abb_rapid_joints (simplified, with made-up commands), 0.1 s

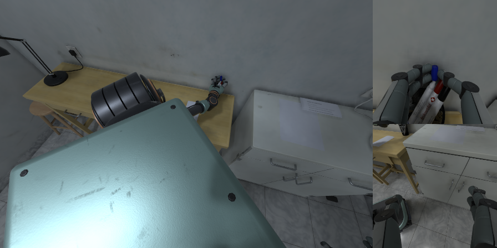R joints -2 46 89 96 -67 13, 497 -328 147, 37 70 -61, 90 -44 4, 126, tips 0 -75 146, 12 74 147, -12 74 147. L joints 8 21 67 93 30 36, 625 547 137, 80 60 -5, 59 -77 22, 9, tips 0 13 145, 12 -13 147, -12 -13 147. Torso joints 746. Camera 86 58 741, 25 44 -86, 87 -50 0
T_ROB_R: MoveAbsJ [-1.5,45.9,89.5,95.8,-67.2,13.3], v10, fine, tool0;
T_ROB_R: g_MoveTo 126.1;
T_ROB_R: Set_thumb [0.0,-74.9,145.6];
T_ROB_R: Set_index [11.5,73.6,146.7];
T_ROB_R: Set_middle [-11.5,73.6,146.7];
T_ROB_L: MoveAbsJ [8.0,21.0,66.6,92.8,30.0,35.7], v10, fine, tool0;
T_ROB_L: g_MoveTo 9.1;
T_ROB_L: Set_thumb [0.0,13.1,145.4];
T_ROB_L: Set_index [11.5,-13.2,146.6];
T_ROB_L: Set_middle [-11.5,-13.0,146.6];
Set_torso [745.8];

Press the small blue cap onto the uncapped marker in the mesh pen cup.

T_ROB_L: MoveAbsJ [6.8,21.6,67.8,93.4,30.3,35.3], v50, fine, tool0;
T_ROB_L: g_MoveTo 0.0;
T_ROB_L: Set_thumb [0.0,4.5,141.7];
T_ROB_L: Set_index [11.5,-7.2,144.4];
T_ROB_L: Set_middle [-11.5,-5.8,143.9];
